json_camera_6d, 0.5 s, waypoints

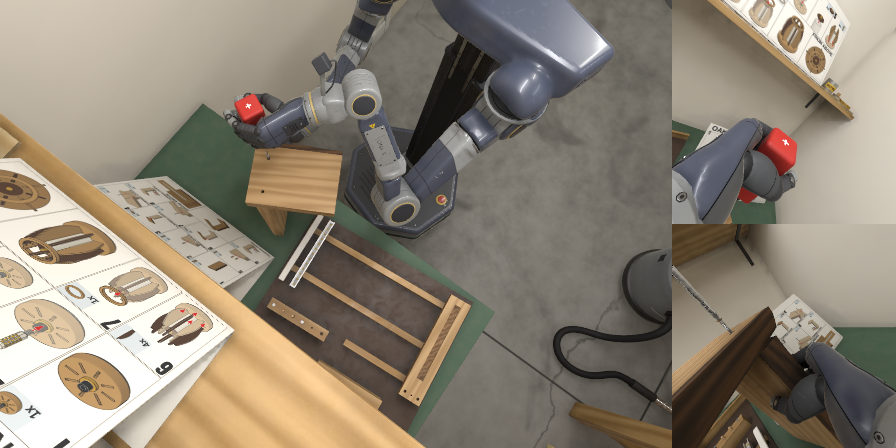R -158 -117 1095, -10 99 9, -100 -10 0, 22, tips 15 25 125, 21 62 126, 4 62 125, -13 62 122, -28 60 109. L -188 -211 804, -87 -35 34, 44 -87 22, 12, tips 16 -27 123, 22 -60 124, 5 -48 123, -12 -53 121, -27 -70 108. Base. Camera 2103, 0 -24 -97
{"right": {"position": [-0.158, -0.117, 1.095], "rotation": [-0.004, 0.091, -0.996, -0.995, -0.099, -0.005], "gripper": 0.022, "thumb": [0.015, 0.025, 0.125], "index": [0.021, 0.062, 0.126], "middle": [0.004, 0.062, 0.125], "ring": [-0.013, 0.062, 0.122], "little": [-0.028, 0.060, 0.109]}, "left": {"position": [-0.188, -0.211, 0.804], "rotation": [-0.217, -0.341, -0.914, 0.440, -0.870, 0.220], "gripper": 0.012, "thumb": [0.016, -0.027, 0.123], "index": [0.022, -0.060, 0.124], "middle": [0.005, -0.048, 0.123], "ring": [-0.012, -0.053, 0.121], "little": [-0.027, -0.070, 0.108]}, "base": [0.000, 0.000, 0.000]}

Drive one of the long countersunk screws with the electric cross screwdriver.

{"right": {"position": [-0.158, -0.118, 1.093], "rotation": [0.005, 0.088, -0.996, -0.995, -0.094, -0.013], "gripper": 0.007, "thumb": [0.022, 0.065, 0.108], "index": [0.020, 0.043, 0.118], "middle": [0.004, 0.054, 0.122], "ring": [-0.013, 0.057, 0.121], "little": [-0.027, 0.058, 0.109]}, "left": {"position": [-0.188, -0.208, 0.813], "rotation": [-0.221, -0.343, -0.913, 0.440, -0.871, 0.220], "gripper": 0.000, "thumb": [0.017, -0.049, 0.117], "index": [0.021, -0.051, 0.121], "middle": [0.005, -0.047, 0.122], "ring": [-0.012, -0.049, 0.119], "little": [-0.026, -0.067, 0.108]}, "base": [0.000, 0.000, 0.000]}
